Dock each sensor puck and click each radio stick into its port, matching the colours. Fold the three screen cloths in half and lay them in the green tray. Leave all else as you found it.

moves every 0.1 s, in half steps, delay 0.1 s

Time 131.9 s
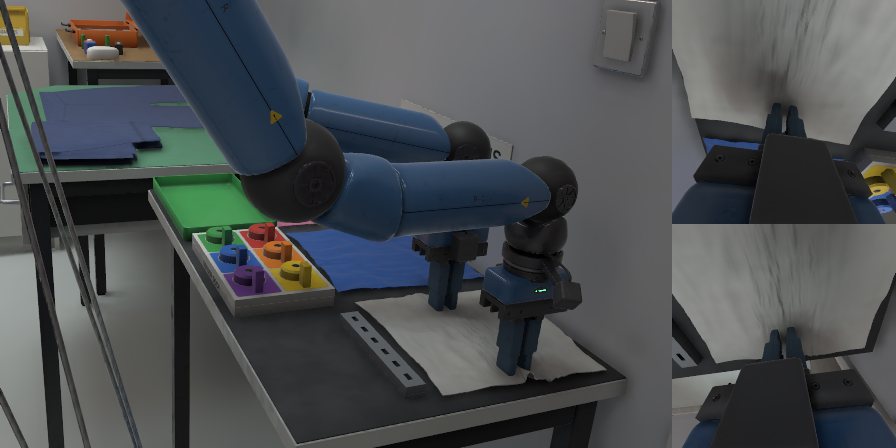C520 R562621452500600500592500539011e492551415 L546621494500600500408500461011e468542493

hold
R500502500500500500497 L500502500500500500497
hold
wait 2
L498502499500500500495
hold
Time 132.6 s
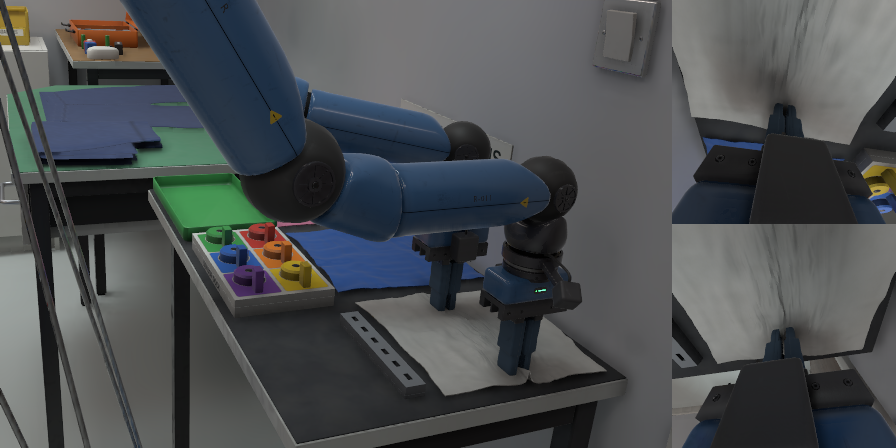C520 R562621452500600500592500539008e492551415 L546621494500600500408501461000e468542493

hold
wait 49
R501496498 L500494500
R501490498 L502486501499500502540
R500482500 L506482500500500500540
R498480499500500500495 L509482499500500500540
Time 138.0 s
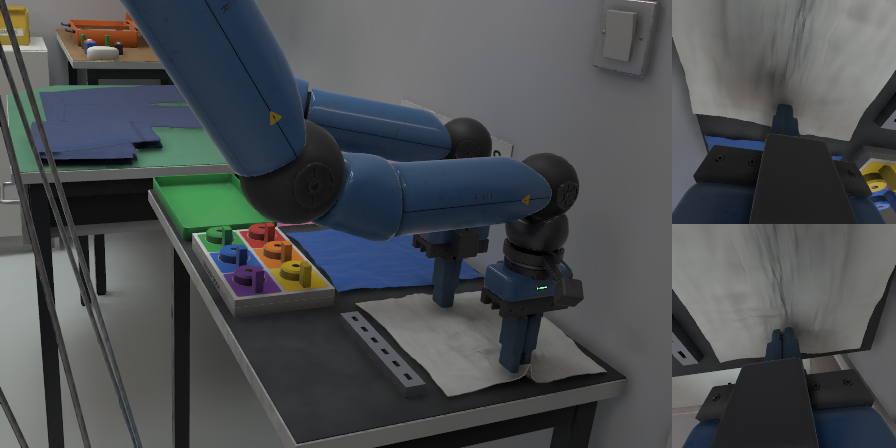C520 R562620452500600500592500539005e492551415 L546619494500600500408500461000e468542493

R500480500 L505488498500500500540
R500484500 L503494499500500500540
L500500500500500500540
L500500500500500500540
L500500500500500500527
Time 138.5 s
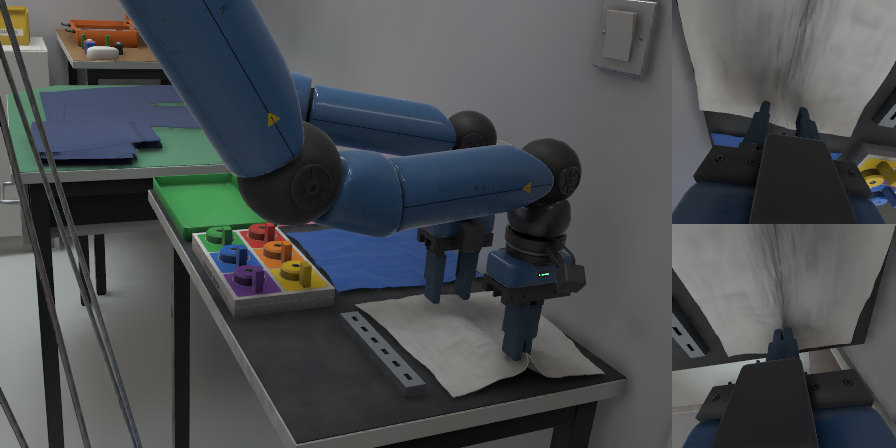C520 R562616452500600500592500539002e492552415 L547617494500600500408500461046e469541493

hold
hold
hold
L499508497
L500514496
L500516496
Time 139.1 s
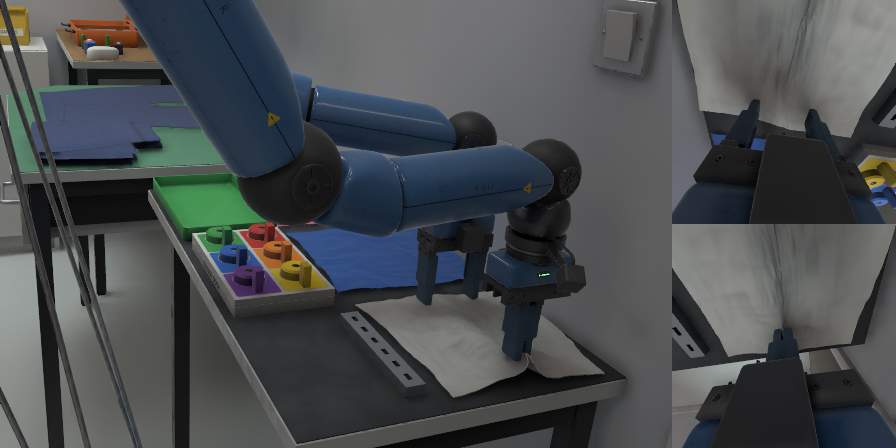C520 R562616452500600500592500539002e492552415 L547618493500600500408500461066e469541493

L501514498
L500510500
L500506500
L500506500
hold
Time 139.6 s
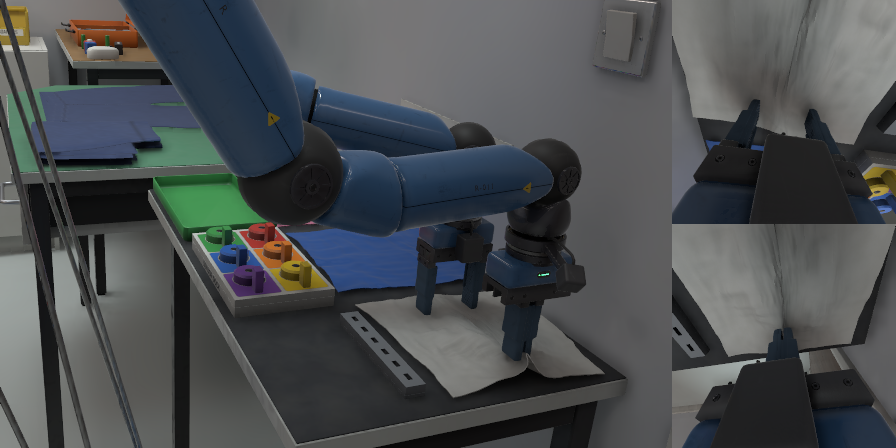C520 R562616452500600500592500539002e492551415 L547621493500600500408500461066e470540493

hold
hold
L500506500500500500493
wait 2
L500506500498500499504
hold
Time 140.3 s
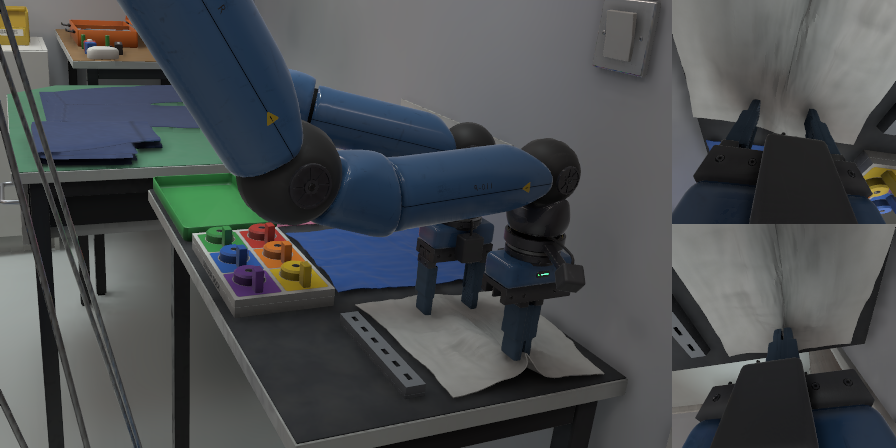C520 R562616452500600500592500539002e492552415 L547621493500600500408500461060e471540493

hold
hold
L498506499500500500494
hold
hold
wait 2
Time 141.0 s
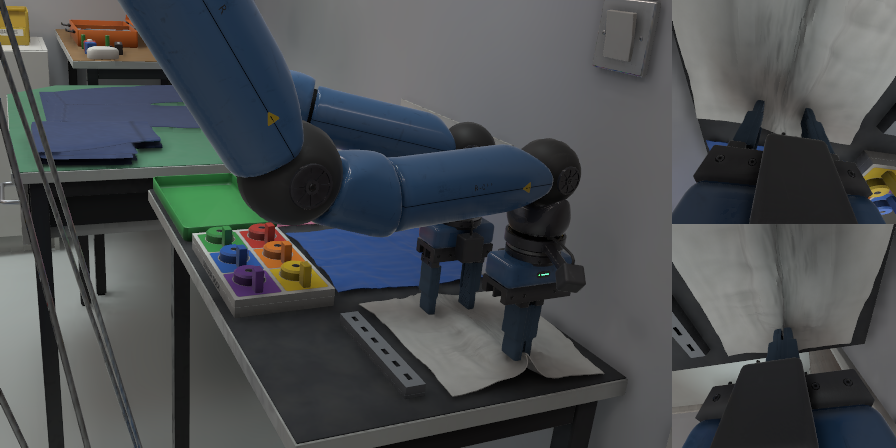C520 R562616452500600500592500539002e492552415 L547621493501600500408500461054e470540493

hold
L498506499500500500493
hold
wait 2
L499506502500500500494
hold
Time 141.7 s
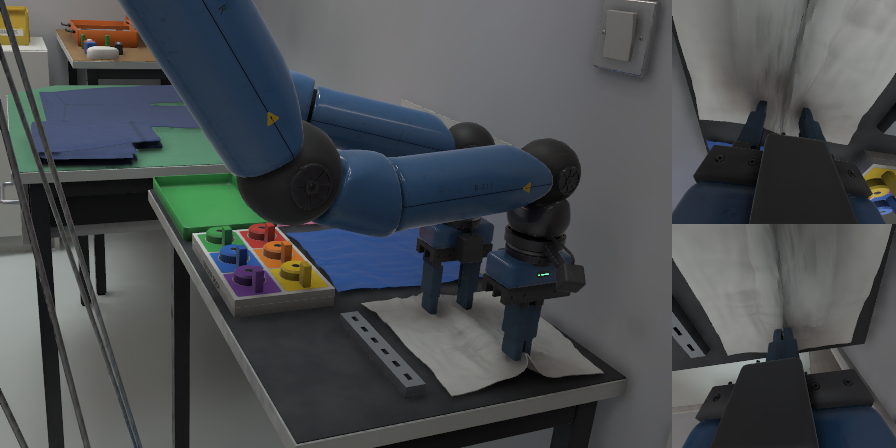C520 R562616452500600500592500539002e492552415 L547621493501600500408501461048e470540493

hold
hold
L500506500500500500493
hold
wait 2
L497506501500500500493
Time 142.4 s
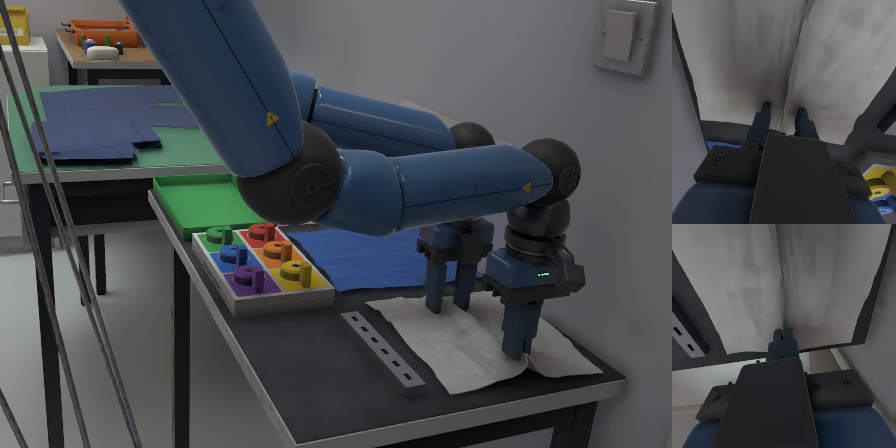C520 R562616452500600500592500539002e492552415 L547621493500600500408500461036e471540493

hold
hold
hold
L497506501500500500494
hold
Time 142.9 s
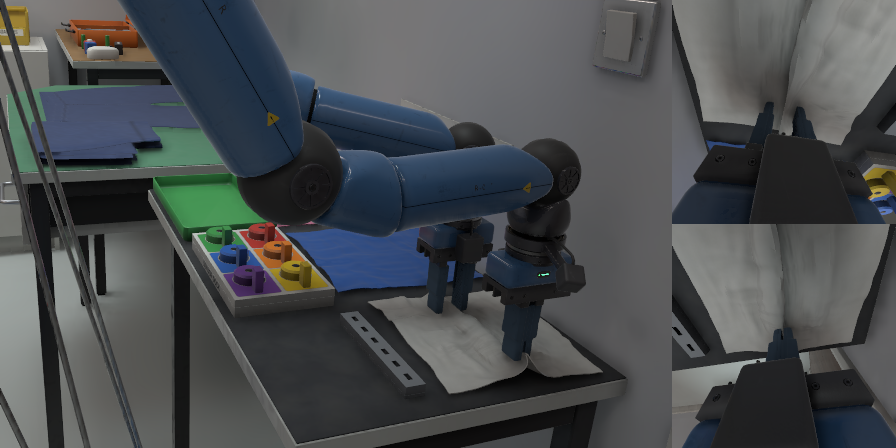C520 R562616452500600500592500539002e492552415 L547621493501600500408501461025e470540493

hold
hold
L500506500499500502493
hold
L499506502
hold
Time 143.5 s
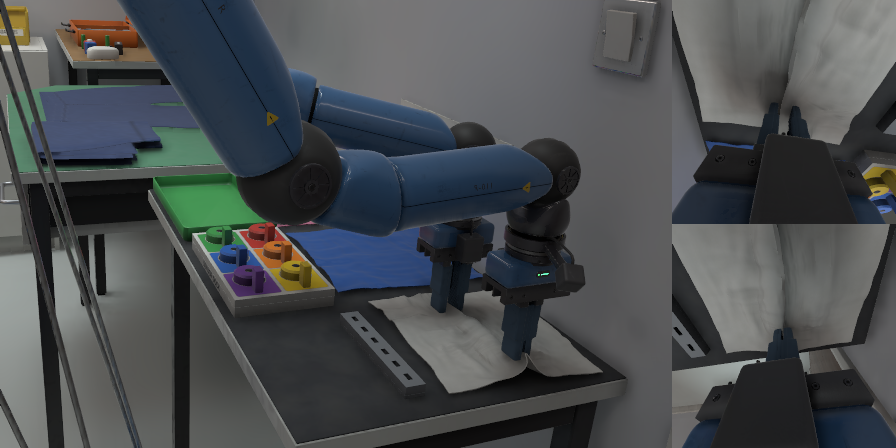C520 R562616452500600500592500539002e492552415 L547621493500600500408500461018e471540493

L499506502500498500494
hold
hold
hold
L499506502500500500496
hold
